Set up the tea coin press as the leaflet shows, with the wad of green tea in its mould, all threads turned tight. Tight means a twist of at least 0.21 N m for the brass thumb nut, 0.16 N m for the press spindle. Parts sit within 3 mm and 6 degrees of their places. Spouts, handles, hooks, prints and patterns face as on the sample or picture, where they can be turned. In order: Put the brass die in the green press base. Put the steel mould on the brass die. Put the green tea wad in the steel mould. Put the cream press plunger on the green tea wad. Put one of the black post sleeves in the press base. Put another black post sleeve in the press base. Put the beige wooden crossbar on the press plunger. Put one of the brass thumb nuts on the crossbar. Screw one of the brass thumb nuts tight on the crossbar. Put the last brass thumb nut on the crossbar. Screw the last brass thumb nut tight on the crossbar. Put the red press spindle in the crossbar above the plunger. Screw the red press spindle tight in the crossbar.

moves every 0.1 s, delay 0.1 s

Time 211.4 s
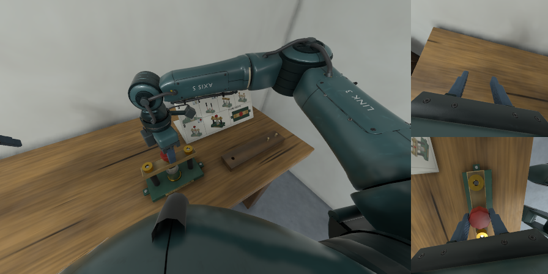C545 R469593313500600500554500416042e543529321 L356579309470581550586500552050e366545208 E489546

R498500500500557501500
R498500500500557501500e498491498
R498500501500557501500
R498500501500557501500
R498500501500557501500
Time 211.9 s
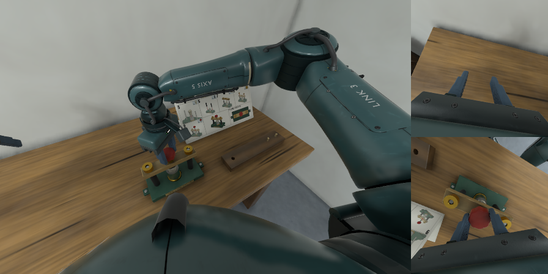C545 R469593313500600500456500410042e543525320 L356579309470581550586500552050e366545208 E489546

R498500501500557501500
R498500501500557500500
R498500501500558500500
R498500502501557501500e497488496
R498500502501557500500
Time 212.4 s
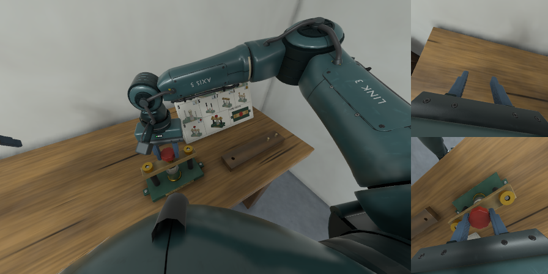C545 R469593312500600499400500491042e542522319 L356579309470581550586500552050e366545208 E489546

R499500502500557500500
R499500501500556500500
R499500501500546500500
R498500500500534500500
R499500501500521501500
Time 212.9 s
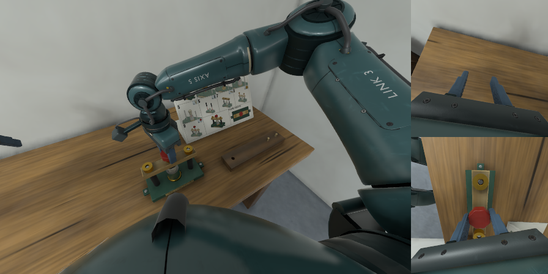C545 R469593313501600500433500574043e541516317 L356579309470581550586500552050e366545208 E489546

R499500501500514501500
R499500501501509500500
R500500501501506500500
hold
hold
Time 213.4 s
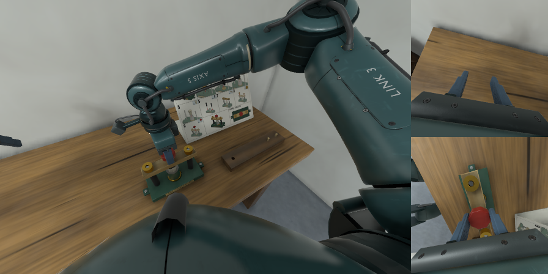C545 R469593313500600500450500587042e541515317 L356579309470581550586500552050e366545208 E489546

R500500501500502500514
hold
hold
hold
hold
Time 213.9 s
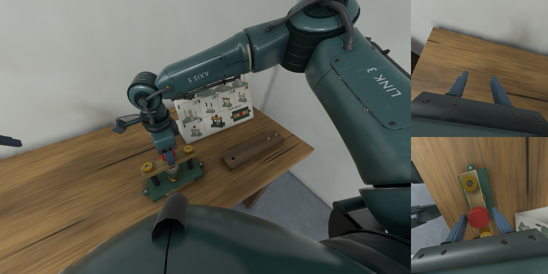C545 R469593313500600500452500588056e541515317 L356579309470581550586500552050e366545208 E489546

hold
R499499500
R500492500
R500483499
R502476498500497500500
R504472497500494500524
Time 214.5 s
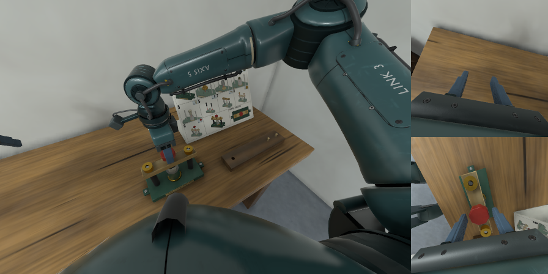C545 R469589313500600500452500588056e541513316 L356579309470581550586500552050e366545208 E489546

R510470492500490500500
R517469486500487500500
R522470482500486500500
R522473482500487500500
R517480486500490500500
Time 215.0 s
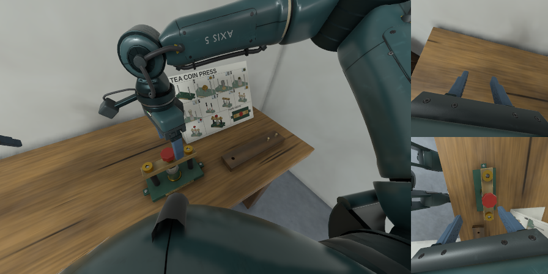C545 R476573307499600500435499576080e550506314 L356579309470581550586500552050e366545208 E489546

R512487491500493499500
R506494496
hold
hold
hold
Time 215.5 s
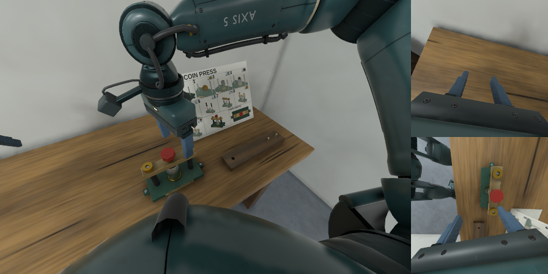C545 R481568304500600501429500571080e555503313 L356579309470581550586500552050e366545208 E489546

hold
hold
hold
hold
hold
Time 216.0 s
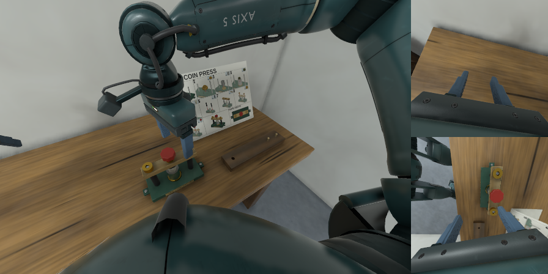C545 R481568304500600500429500571080e555503313 L356579309470581550586500552050e366545208 E489546

done
